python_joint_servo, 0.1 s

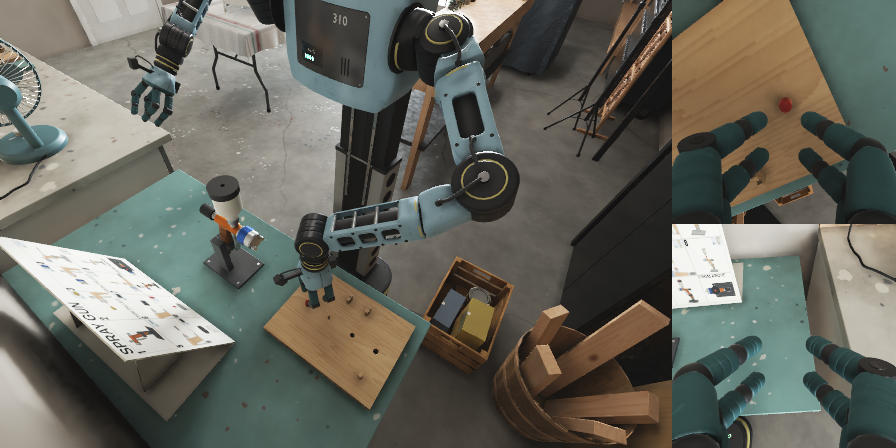R joints 61 120 -95 133 44 -16 133, 380 -440 1070, 71 3 -71, 3 -100 -1, 36, tips 19 -26 131, 19 26 131, -19 26 131, -19 -26 131. L joints 58 50 -97 100 -118 64 -57, 399 211 867, 0 0 -100, -43 -90 0, 27, tips 19 22 131, 19 -22 131, -19 -22 131, -19 22 131. Torso joints 852. Base. Camera 677 471 1559, -53 -40 -75, -64 77 4
right.servo_j([1.064, 2.097, -1.665, 2.323, 0.775, -0.283, 2.329])
right.gripper.move(0.036)
right.move_thumb(0.019, -0.026, 0.131)
right.move_index(0.019, 0.026, 0.131)
right.move_middle(-0.019, 0.026, 0.131)
right.move_ring(-0.019, -0.026, 0.131)
left.servo_j([1.017, 0.869, -1.698, 1.751, -2.061, 1.116, -0.997])
left.gripper.move(0.027)
left.move_thumb(0.019, 0.022, 0.131)
left.move_index(0.019, -0.022, 0.131)
left.move_middle(-0.019, -0.022, 0.131)
left.move_ring(-0.019, 0.022, 0.131)
torso.move(0.852)
base.move(0.000, 0.000, 0.000)

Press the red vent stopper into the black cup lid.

right.move_index(0.019, 0.026, 0.130)
left.servo_j([1.012, 0.862, -1.700, 1.741, -2.065, 1.110, -0.997])
left.gripper.move(0.028)
